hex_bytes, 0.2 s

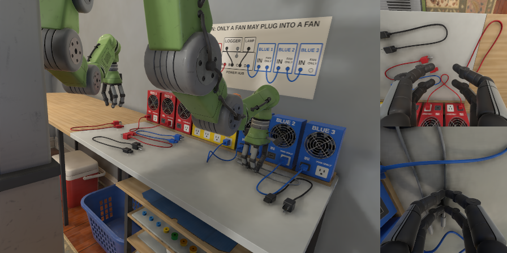R 263 327 744, 1 100 0, -77 0 -63, 0, tips 19 -2 147, 18 8 148, -18 7 148, -18 -5 147. L -339 188 1006, 5 100 7, -76 0 65, 34, tips 18 25 147, 18 -25 147, -18 -25 147, -18 25 147. Base. Camera 344, 2 26 97, 100 -9 0

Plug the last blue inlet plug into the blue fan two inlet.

8FF89D7F47FE80278FFFF800800800800800800800800800800800800800800800800800800BB3800800800800800800800800800800800800800800800
